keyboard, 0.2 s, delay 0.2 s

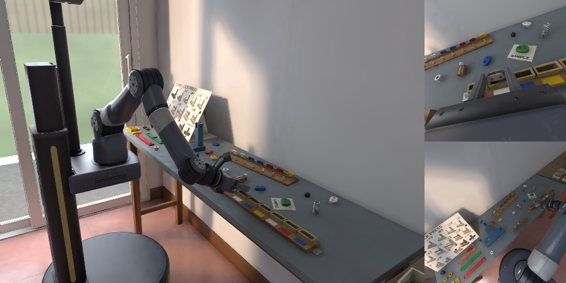R 111 509 1021, 74 46 48, 54 0 -84, 42. Base. Camera 570, 1 32 95, 100 -2 0

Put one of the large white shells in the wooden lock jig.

> f5 s1 x2
